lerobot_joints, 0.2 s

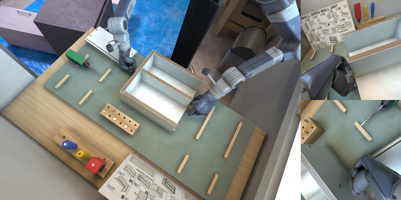R joints 62 26 -81 94 45 -77 98, 445 -74 71, 0 87 -50, 33 -47 -82, 0, tips 21 44 80, 18 44 123, 6 43 74, -10 40 67, -22 39 60. L joints 89 52 -116 104 36 -39 47, 445 240 64, 4 -34 -94, -99 -11 -1, 9, tips 18 -30 106, 18 -64 108, 6 -44 74, -10 -41 65, -21 -40 59. Torso joints 683. Base. Camera 800 183 840, -33 -14 -93, -55 83 7
{"right_j1.pos": 62.1, "right_j2.pos": 26.2, "right_j3.pos": -81.5, "right_j4.pos": 94.1, "right_j5.pos": 45.0, "right_j6.pos": -77.1, "right_j7.pos": 97.9, "right_grip.pos": 0, "right_thumb_x.pos": 20.8, "right_thumb_y.pos": 44.0, "right_thumb_z.pos": 80.3, "right_index_x.pos": 18.1, "right_index_y.pos": 43.8, "right_index_z.pos": 123.0, "right_middle_x.pos": 6.3, "right_middle_y.pos": 43.4, "right_middle_z.pos": 74.2, "right_ring_x.pos": -10.2, "right_ring_y.pos": 39.9, "right_ring_z.pos": 66.6, "right_little_x.pos": -22.3, "right_little_y.pos": 38.6, "right_little_z.pos": 60.0, "left_j1.pos": 89.3, "left_j2.pos": 52.4, "left_j3.pos": -115.8, "left_j4.pos": 104.1, "left_j5.pos": 35.5, "left_j6.pos": -38.6, "left_j7.pos": 46.8, "left_grip.pos": 9, "left_thumb_x.pos": 17.9, "left_thumb_y.pos": -30.1, "left_thumb_z.pos": 106.0, "left_index_x.pos": 18.0, "left_index_y.pos": -63.7, "left_index_z.pos": 108.1, "left_middle_x.pos": 6.5, "left_middle_y.pos": -43.6, "left_middle_z.pos": 73.8, "left_ring_x.pos": -10.3, "left_ring_y.pos": -40.9, "left_ring_z.pos": 64.9, "left_little_x.pos": -21.5, "left_little_y.pos": -39.8, "left_little_z.pos": 58.5, "t1.pos": 682.9, "forward.pos": 0.0, "left.pos": 0.0, "turn_left.pos": 0.0}

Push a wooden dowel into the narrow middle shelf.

{"right_j1.pos": 63.1, "right_j2.pos": 26.5, "right_j3.pos": -81.7, "right_j4.pos": 94.0, "right_j5.pos": 45.7, "right_j6.pos": -77.3, "right_j7.pos": 97.1, "right_grip.pos": 0, "right_thumb_x.pos": 20.9, "right_thumb_y.pos": 44.4, "right_thumb_z.pos": 80.7, "right_index_x.pos": 17.0, "right_index_y.pos": 47.8, "right_index_z.pos": 125.0, "right_middle_x.pos": 6.3, "right_middle_y.pos": 43.4, "right_middle_z.pos": 74.1, "right_ring_x.pos": -10.2, "right_ring_y.pos": 39.9, "right_ring_z.pos": 66.5, "right_little_x.pos": -22.6, "right_little_y.pos": 38.6, "right_little_z.pos": 59.9, "left_j1.pos": 89.4, "left_j2.pos": 55.1, "left_j3.pos": -114.8, "left_j4.pos": 105.0, "left_j5.pos": 38.7, "left_j6.pos": -38.7, "left_j7.pos": 46.1, "left_grip.pos": 9, "left_thumb_x.pos": 17.9, "left_thumb_y.pos": -30.7, "left_thumb_z.pos": 106.0, "left_index_x.pos": 17.9, "left_index_y.pos": -63.7, "left_index_z.pos": 108.2, "left_middle_x.pos": 6.5, "left_middle_y.pos": -43.7, "left_middle_z.pos": 74.4, "left_ring_x.pos": -10.3, "left_ring_y.pos": -39.9, "left_ring_z.pos": 65.9, "left_little_x.pos": -21.5, "left_little_y.pos": -38.8, "left_little_z.pos": 59.5, "t1.pos": 682.8, "forward.pos": 0.1, "left.pos": -0.2, "turn_left.pos": 0.0}
